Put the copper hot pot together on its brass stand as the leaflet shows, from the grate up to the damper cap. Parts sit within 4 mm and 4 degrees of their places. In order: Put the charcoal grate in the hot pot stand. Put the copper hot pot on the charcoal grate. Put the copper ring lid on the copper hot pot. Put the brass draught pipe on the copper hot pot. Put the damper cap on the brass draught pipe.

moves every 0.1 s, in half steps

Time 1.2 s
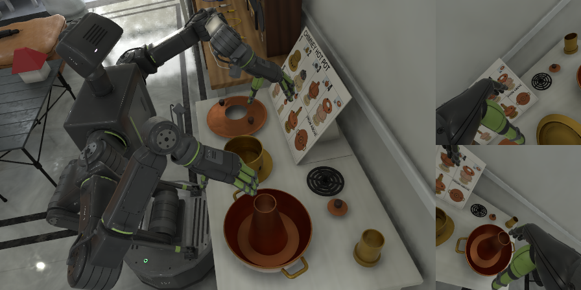C547 R480656363500600501600500497096t515488623i521606624m504606625r487607622l472604602e413650317 L514659438500600500400500502096t515512623i521394624m504394625r487393622l472396602e471632510

R499498502 L499498502
R499494502 L499494502
R499484502e498488500 L499484502e500486498
R499472502e498474499 L498472500e500474500
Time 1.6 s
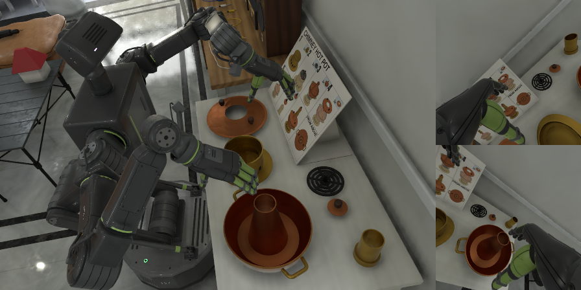C547 R480654363500600501600500497096t515488623i521606624m504606625r487607622l472604602e413649317 L514657438500600500400500502096t515512623i521394624m504394625r487393622l472396602e471631510

R497460503e498462499 L496460501e502462500
R497452503e500456500 L497452503e500456498
R499446502e502456501 L499446502e497454497
R499450502e504460501 L499452502e499458496
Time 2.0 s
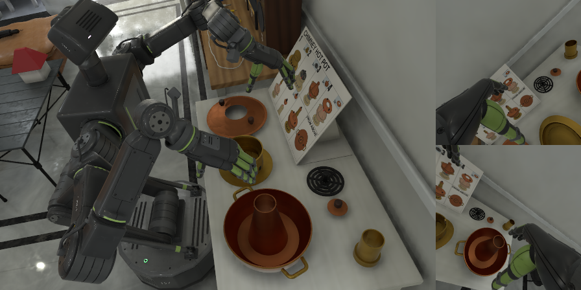C547 R480643363501600501600500497096t515488623i521606624m504606625r487607622l472604602e414640317 L514647438500600500400500502096t515512623i521394624m504394625r487393622l472396602e471622510

R498456500e500462500 L499458502e500460498
R499462502e498464499 L499462502e500462500
R499460502e498462499 L499460502e500462500
R497458503e498460500 L497458503e500460500
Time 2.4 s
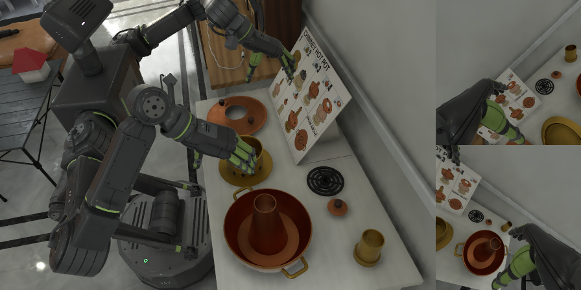C547 R480635363500600501600500497096t515488623i521606624m504606625r487607622l472604602e414632317 L514638438500600500400500502096t515512623i521394624m504394625r487393622l472396602e471613510

R497456503e498460500 L497456503e500460498
R499460502e498464500 L499460502e500462498
R499462502e500466500 L499464502e501464498
R499460502e500464498 L499462502e502462500
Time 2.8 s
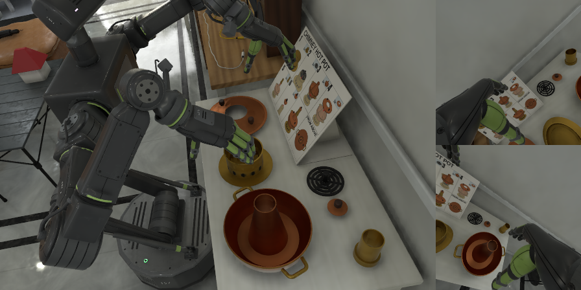C547 R480627363500600501600500497096t515488623i521606624m504606625r487607622l472604602e414623317 L514630438500600500400500502096t515512623i521394624m504394625r487393622l472396602e470605510

R499456502e498458499 L499454502e501458498
R497454503e498456499 L497452503e500456498
R497456503e498460499 L497458503e500458498
R496462501e496462499 L497464503e502462500
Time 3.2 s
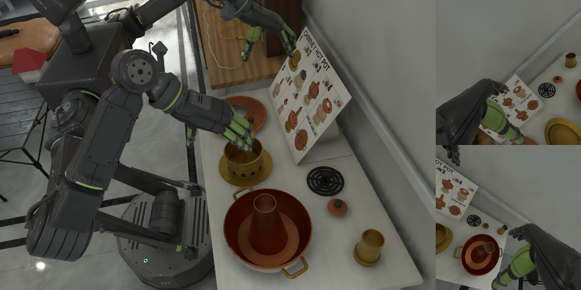C547 R480617363500600501600500497096t515488623i521606624m504606625r487607622l472604602e414614317 L514621438500600500400500502096t515512623i521394624m504394625r487393622l472396602e470596510

R499474502e493468497 L499474502e502470501
R499488502
hold
hold
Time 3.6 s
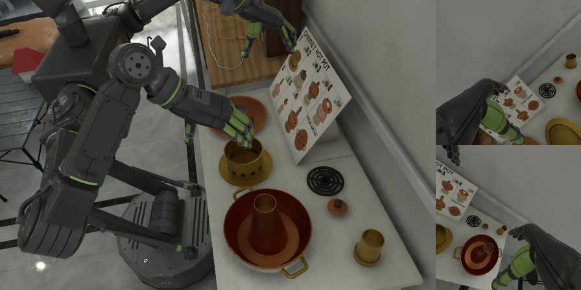C547 R480616363500600501600500497096t515488623i521606624m504606625r487607622l472604602e413610317 L514619438500600500400500502096t515512623i521394624m504394625r487393622l472396602e471592510

L496494501
hold
hold
B499495505
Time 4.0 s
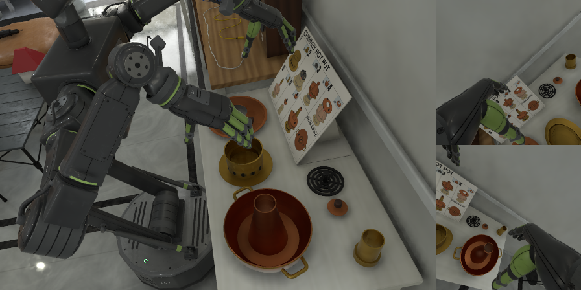C547 R480615363500600501600500497096t515488623i521606624m504606625r487607622l472604602e413610317 L514619438500600500400500502096t515512623i521394624m504394625r487393622l472396602e471592510

B498485513
B497473524
B496462532
B496454538
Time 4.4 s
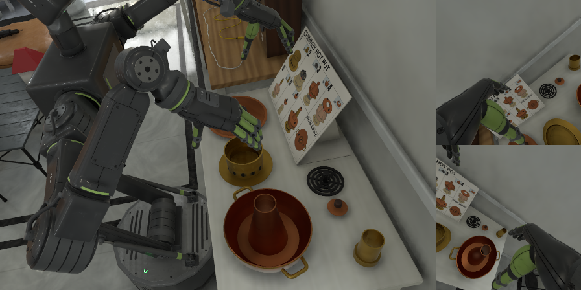C547 R485615358500600501600500505096t515488623i521606624m504606625r487607622l472604602e420610308 L513619436500600500400500494096t515512623i521394624m504394625r487393622l472396602e465592505

B496449543
B496448545
B495449545
B495453541
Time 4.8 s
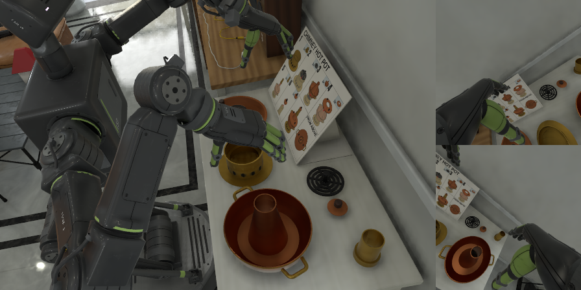C547 R494616350500600501599500517096t515488623i521606624m504606625r487607622l472604602e436610292 L512619430500600500402500482096t515512623i521394624m504394625r487393622l472396602e455592493

B496459536
B497467528
B498478519
B499490509
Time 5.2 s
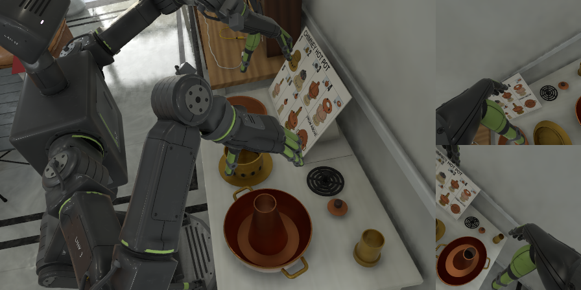C547 R500616345500600501597500526096t515488623i521606624m504606625r487607622l472604602e449610283 L511619426500600500404500473096t515512623i521394624m504394625r487393622l472396602e449592485

hold
hold
hold
hold
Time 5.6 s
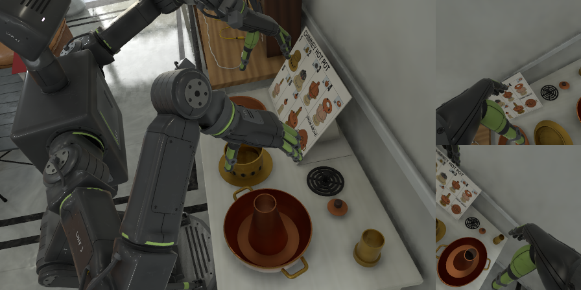C547 R500615347500600501597500526096t515488623i521606624m504606625r487607622l472604602e449610282 L511619428500600500404500473096t515512623i521394624m504394625r487393622l472396602e449592485

hold
hold
hold
hold
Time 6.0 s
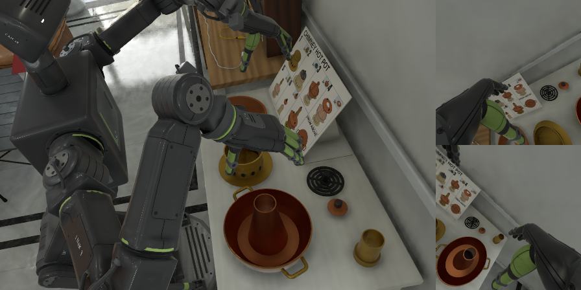C547 R500615345500600501597500526096t515488623i521606624m504606625r487607622l472604602e449610282 L511619427500600500404500473096t515512623i521394624m504394625r487393622l472396602e449592484

hold
R498500504t500503501i500497501m500496500r500497500l500498501 L496502506494494500500t500497501i500503501m500504500r500504500l500502501
R502504504t500512501i500488501m500488500r500488500l500491505 L493508512488486499500t500489501i500512501m500512500r500512500l500509505
R506512508500502500500m500488500r500488500l500492504 L487516523478476499500t500488501m500512500r500512500l500508504
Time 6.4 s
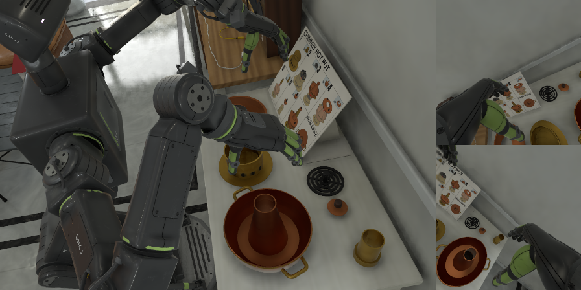C547 R501616346500600501597500525086t515496625i521596626m504598625r488598622l472599605e449610282 L510620428501600494406499466086t515504625i521403626m504402625r488402622l472401605e449593486

R509516515t500512500i500489500m500488500r500489500l501493503 L484524533468464500500t500488500i500511500m500512500r500512500l501507503
R511522523500502500500t500511500i500489500m500488500r500488500l501489503 L482534541458454500500t500489500i500511500m500512500r500512500l501511503
R515528525500504500500t500513500i500488500m500488500r500488500l500487502 L477538545454448501500t500488500i500512500m500512500r500512500l500513502
R518534527t500513500i500489500m500488500r500488500l499489500 L475538547454446501500t500487500i500511500m500512500r500512500l499511500
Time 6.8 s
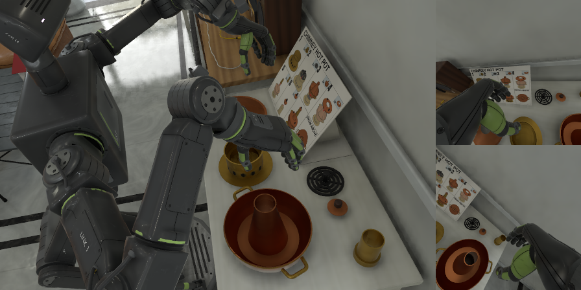C547 R504622351500600501597500523057t515511624i521582626m504583625r488583622l473582611e451611284 L507628436509593464423484438057t515490625i521418626m504417625r488417622l473418611e445601498

R522540527500504498500t500511500i500489500m500488500r500488500 L475540545454446503500t500489500i500511500m500512500r500512500
R522540529500504498500t500509500i500495500m500495500r500495500 L475540543454446503500t500491500i500505500m500505500r500505500l500501499
R522540531500504500500t500502500i500494500m500495500r500495500l500496500 L475542543454444505500t500498500i500505500m500505500r500504500l500504500
R522540531500504500500t500503500 L475542543454442505500t500497500m500502500r500502500
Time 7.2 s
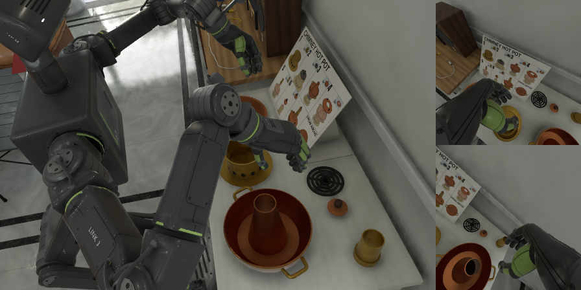C547 R510632357500600501598500520039t515520625i521573626m504574625r488574622l472576609e456612286 L502637444527577442454457422039t515481625i521426626m504426625r488426622l472424609e438613510

R522540531500506500500t500503499i500496499 L475540543455444507500t500494499i500506499m500503499l500503500
R522542529t501513497i500493498m500496499 L473542543455444509500t500498500i500501500m500501500
R522542529500504498500t500501500i500501500m500499500 L474542541455442509500
R522540531500504498500t500497501m500501500 L474542539455442509500
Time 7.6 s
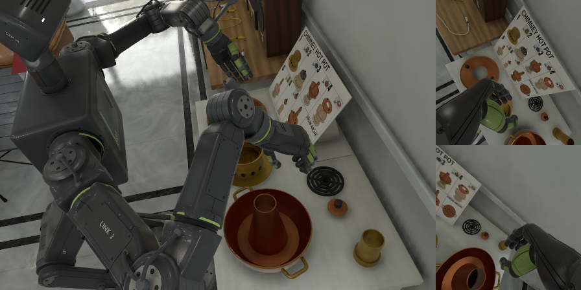C547 R516641363500600501599500517030t515526623i521570625m504571625r488573622l472575609e461615290 L498645453551557436490430429035t515478624i521428626m504428625r488427622l472425609e428624519

R522540531500506500500i500503501 L476540539455442511500
R522540529m500501500 L476542539455442513500
R522542529500504498500 L474542537455442513500
R522542529500504498500e524508527 L474540535457442515500
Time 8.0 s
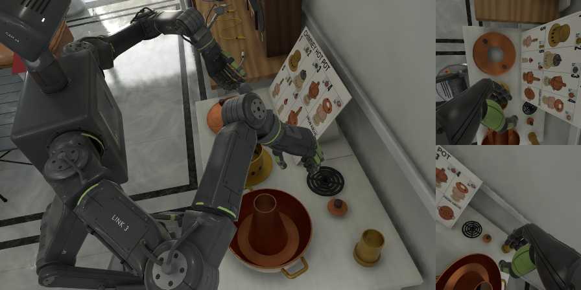C547 R521651370500600501599500513035t515522624i521571625m504572625r488573622l472575609e467618296 L494654461573543446522411460035t515478625i521428626m504428625r488427622l472425609e416632525

R522540529500506500500 L476540535457442517500
R522540529 L476540535455442517500
R522542529500504498500 L476540535457444517500
R522540529500504498500 L478538535457444519500
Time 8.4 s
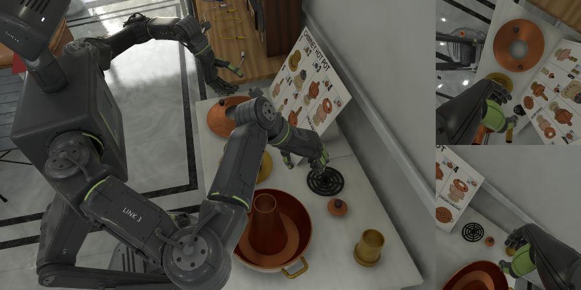C547 R527660377500600501600500510035t515522624i521571625m504572625r488573622l472575609e472620302 L489663470587539468542409505035t515478625i521428626m504428625r488427622l472425609e405637529

R524540529500504500500 L478538533457444521500
R524540529500506500500 L480536533459446522500
R522542529 L480536533459446522500
R522542529500504498500 L480536535457446523500
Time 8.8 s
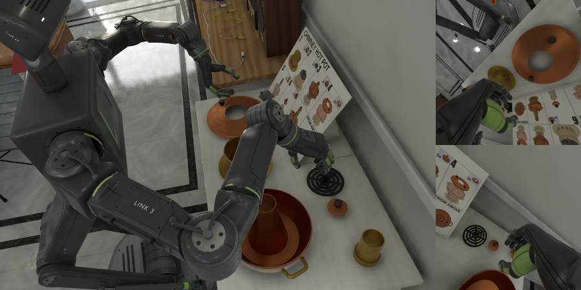C547 R531668382499600501600501507035t515522624i521571625m504572625r488573622l472575609e476624309 L486671477589545489545423545035t515478625i521428626m504428625r488427622l472425609e395639531

R522540527500506498500 L480536535457446523500
R524540527 L482534535456446525500
R524542529500504500500 L482536535456446527500
R524542529500504500500 L482536535454446529500
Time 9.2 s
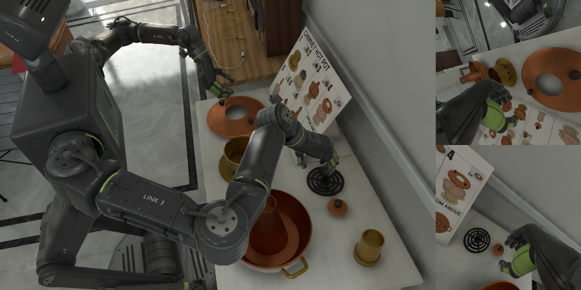C547 R538679390499600500600501503035t515522624i521571625m504572625r488573622l472575609e480629317 L481681486577563508527456586035t515478625i521428626m504428625r488427622l472425609e386639532

R522542529500504498500 L484536537454448529500
R522540527500506498500 L484534537456450529500
R524540527 L484534537456450529500
R524540527500504498500 L484534539456452529500
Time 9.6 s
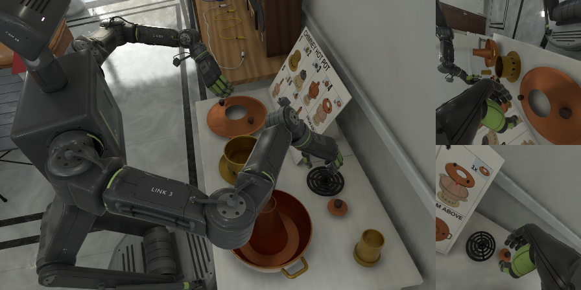C547 R544688396500600500600500500035t515522624i521571625m504572625r488573622l472575609e483633326 L477690495558581509496492600035t515478625i521428626m504428625r488427622l472425609e380638533

R522542527500504498500 L486534539456452531500
R524542527500506500500 L486534539456454533500
R524538527 L486536539456456531500
R521536525500504498500 L486536539456456531500
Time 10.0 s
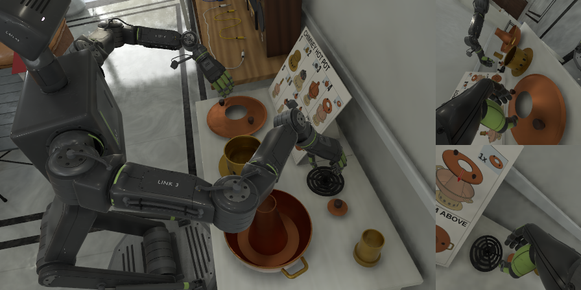C547 R548697402499600500600501497035t515522624i521571625m504572625r488573622l472575609e484637336 L474697502538593497465517592035t515478625i521428626m504428625r488427622l472425609e378639532

R519532521500504498500 L486532537458460530500
R515526517 L488526529466468526500
R511520513500502498500 L491520521475476519500
R508514508 L493512512485484511500
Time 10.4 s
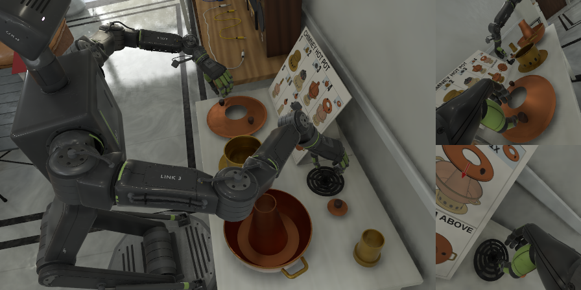C547 R552704407500600499600500494035t515522624i521571625m504572625r488573622l472575609e485641344 L470704509522595478438531572035t515478625i521428626m504428625r488427622l472425609e377642532

R504506504 L496504504494494506500
hold
R500500498 L498498498500500500500
hold
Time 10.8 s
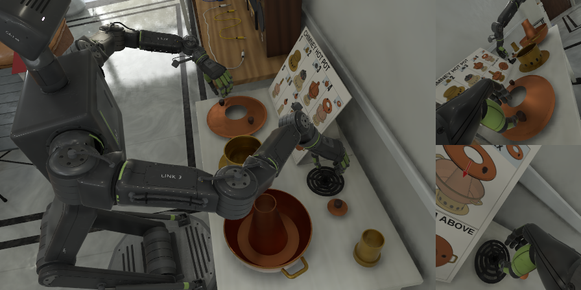C547 R553704407500600500600500494035t515522624i521571625m504572625r488573622l472575609e485641346 L470705509521595477436531570035t515478625i521428626m504428625r488427622l472425609e377642532

hold
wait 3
R496494496 L498494496
hold
L498496496
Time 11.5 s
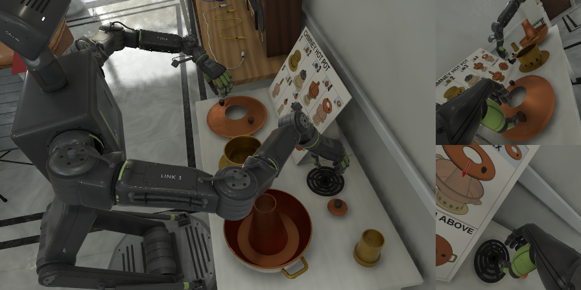C547 R553704407501600500600499494035t515522624i521571625m504572625r488573622l472575609e485641345 L470704509521595477436531571035t515478625i521428626m504428625r488427622l472425609e377642532

hold
hold
R500506498
R498514496
R498528494
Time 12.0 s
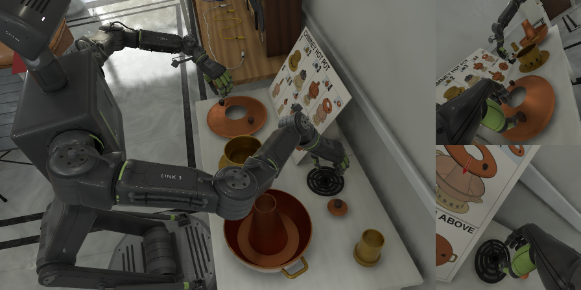C547 R553705407500600500600500494035t515522624i521571625m504572625r488573622l472575609e484642346 L470704509521595477436531571035t515478625i521428626m504428625r488427622l472425609e377642532

R498540492
R498544496
R500536496
R498524498
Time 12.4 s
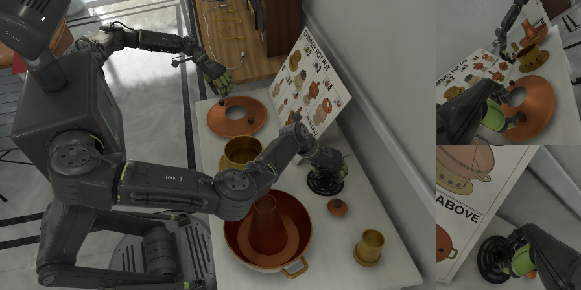C547 R553715406500600500600500494035t515522624i521571625m504572625r488573622l472575609e483646347 L470704509521595477436531571035t515478625i521428626m504428625r488427622l472425609e377642532

R498512498
hold
R498500498
hold
hold
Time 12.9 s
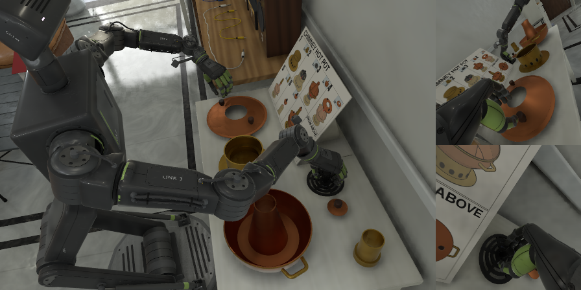C547 R553717406501600500600499494035t515522624i521571625m504572625r488573622l472575609e483647348 L470704509521595477436531571035t515478625i521428626m504428625r488427622l472425609e377642532

hold
Rt500505500i500495500m500495500r500495500l500495500
hold
Rt500505500i500495500m500495500r500495500l500495500
Rt500504500i500495500m500495500r500495500l500495500
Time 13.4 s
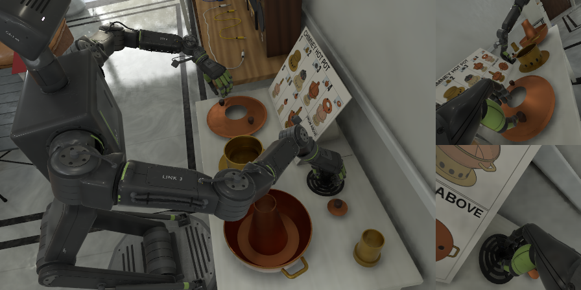C547 R553717406501600500600499494024t515527624i521566626m504567625r488567622l472569609e483647348 L470704509521595477436531571035t515478625i521428626m504428625r488427622l472425609e377642532

Rt500504500i500495500m500495500r500495500l500495500
Rt500504500i500494500m500495500r500494500l500495500
Rt500504500i500494500m500495500r500494500l500495500
Rt500504500i500494500m500495500r500494500l500494500
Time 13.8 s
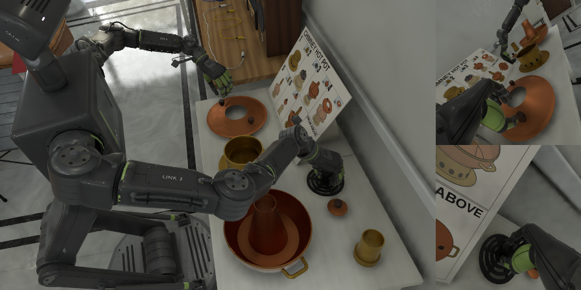C547 R553717406501600500600499494013t516532624i521559626m504560625r488560622l472562609e483647348 L470704509521595477436531571035t515478625i521428626m504428625r488427622l472425609e377642532

Rt500504500i500494500m500495500r500494500l500494500
Rt499500500i500499500m500495500r500494500l500494500
Ri500500499m500495500r500494500l500494500
Rt500509498i500493498m500498499r500495500l501495500
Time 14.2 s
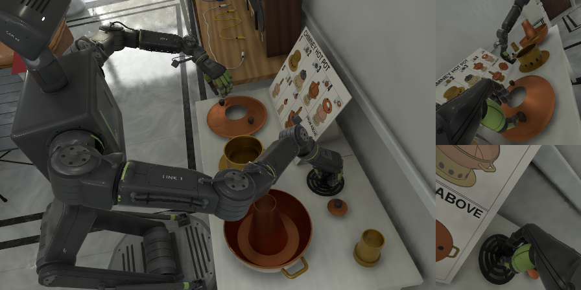C547 R553716406501600500600499494010t515532625i521558626m504556626r487552622l472554610e483647348 L470704509521595477436531571035t515478625i521428626m504428625r488427622l472425609e377642532

Rt501516495i499489497m500498498
Rt502517494
Rt502517494i499489496m500495497r500499500l500499500
Ri499488496
Rm501495498
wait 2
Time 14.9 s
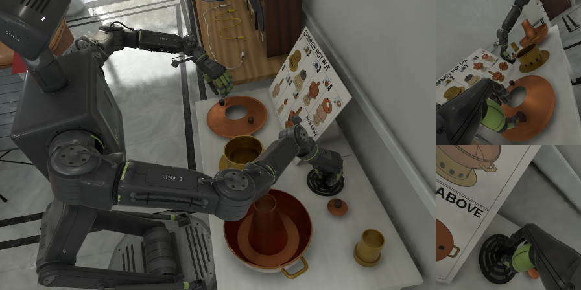C547 R553717406501600500600499494007t515535624i521556626m504556625r487550622l473552609e483647348 L470704509521595477436531571035t515478625i521428626m504428625r488427622l472425609e377642532

R500486496
R498472496
R494454496502494500500t502518494i499487495
R484438495502486500500t502520493i499486494m500494497
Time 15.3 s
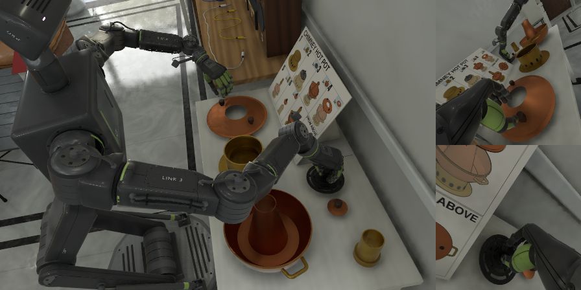C547 R552710406500600500600500497006t515535624i522556626m504557626r487550622l473552609e484644345 L470704509521595477436531571035t515478625i521428626m504428625r488427622l472425609e377642532

R469430488500476500500t502522492i498485494m500493497
R453430487500468500500
R438436492500464502500t503521492
R430442504500464502500
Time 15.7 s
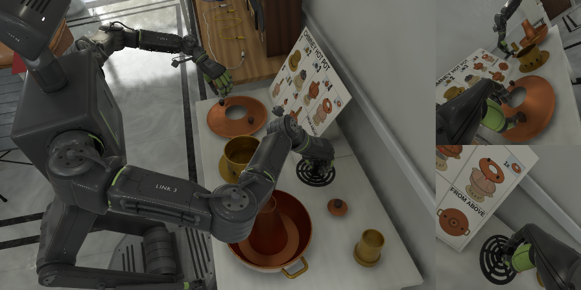C547 R541697404501600500598500520006t514536624i520556626m503557626r487550622l473552609e483637331 L470704509521595477436531571035t515478625i521428626m504428625r488427622l472425609e377642532

R423452515500466502500
R422460523500466502500
R420470531502464502500
R420476535502464500500
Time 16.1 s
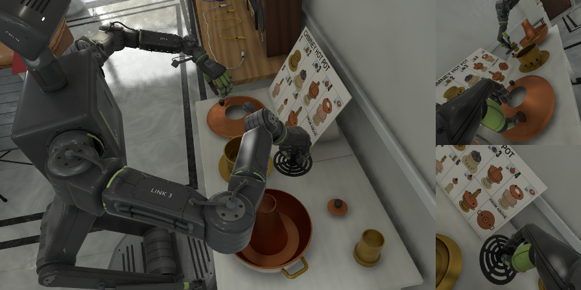C547 R524690410500600500589500545006t514536624i520556626m503557626r487550622l473552609e482633324 L470704509521595477436531571035t515478625i521428626m504428625r488427622l472425609e377642532

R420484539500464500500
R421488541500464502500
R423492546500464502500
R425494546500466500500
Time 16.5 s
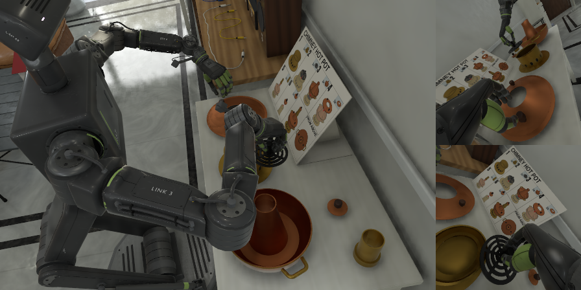C547 R508688419500600499574500567006t514536624i520556626m503557626r487550622l473552609e483633325 L470704509521595477436531571035t515478625i521428626m504428625r488427622l472425609e377642532

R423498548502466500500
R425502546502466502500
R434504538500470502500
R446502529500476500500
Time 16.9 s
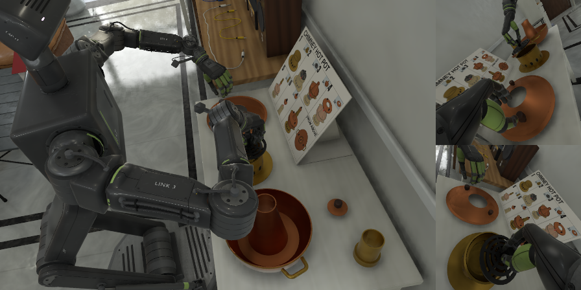C547 R493689429500600499556500583006t514536624i520556626m503557626r487550622l473552609e484634331 L470704509521595477436531571035t515478625i521428626m504428625r488427622l472425609e377642532

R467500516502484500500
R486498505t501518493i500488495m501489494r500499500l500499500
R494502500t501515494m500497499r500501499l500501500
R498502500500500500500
